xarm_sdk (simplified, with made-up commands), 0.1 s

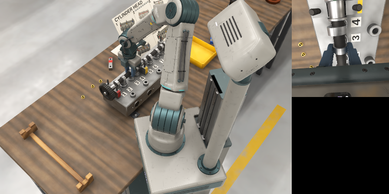R 132 -409 166, 0 0 -100, -60 80 0, 29. Base. Camera 278 610 1312, -13 -59 -80, -98 22 0
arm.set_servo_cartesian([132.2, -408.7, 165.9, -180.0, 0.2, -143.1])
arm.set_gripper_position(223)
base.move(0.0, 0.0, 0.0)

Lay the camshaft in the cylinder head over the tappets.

arm.set_servo_cartesian([132.2, -408.9, 171.8, -180.0, 0.2, -143.1])
arm.set_gripper_position(0)
